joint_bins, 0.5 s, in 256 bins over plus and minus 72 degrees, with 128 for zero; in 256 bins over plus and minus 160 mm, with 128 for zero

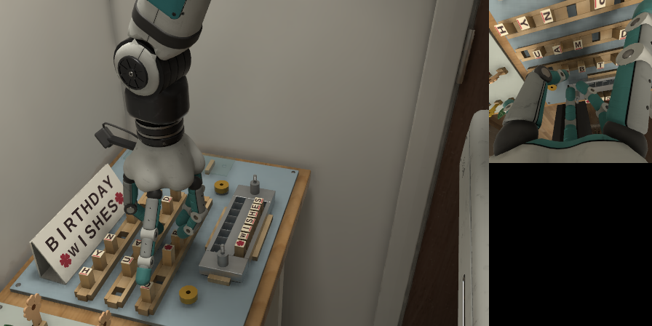R joints 12 40 114 -1 27 144, 520 -97 77, -1 -1 -100, -90 -43 1, 21, tips 0 -19 147, 110 -35 132, 10 14 147, -11 15 147, -111 -36 131. Torso joints 769. Base. Camera 234 445 597, 25 -78 -57, -95 -31 0

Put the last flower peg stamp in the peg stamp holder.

127 136 125 128 123 129 33 128 128 128 128 128 128 128 128 128 128 128 128 128 128 128 128 128 128 128
